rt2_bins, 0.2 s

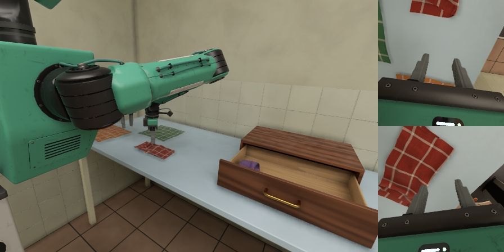R 510 -30 104, -1 0 -100, -75 -67 1, 52. L 561 214 123, 1 -1 -100, -100 7 -1, 45. Base. Camera -153 -612 462, 83 46 -31, 50 -87 4

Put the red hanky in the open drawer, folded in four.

0 141 142 131 129 127 177 134 142 140 137 128 128 128 151 128 128 128
